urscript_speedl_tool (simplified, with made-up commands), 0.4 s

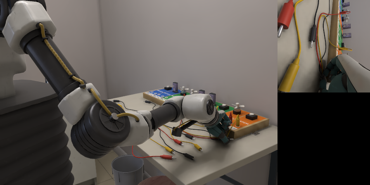R 277 400 754, 64 77 -4, 7 0 100, 1, tips 18 35 107, 18 59 108, 6 43 74, -10 40 66, -21 40 59. Base. Camera 1261, -1 28 96, 100 5 0

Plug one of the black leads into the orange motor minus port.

speedl(in_tool([0.000, 0.000, 0.000, 0.00, 0.00, 0.00]), a=5)
rq_move(255)
set_thumb([0.002, 0.014, -0.009])
set_index([0.005, -0.013, -0.009])
set_middle([0.000, 0.000, -0.007])
set_ring([0.000, 0.000, -0.008])
set_little([0.002, 0.000, -0.008])
set_base([0.000, 0.000, 0.000])
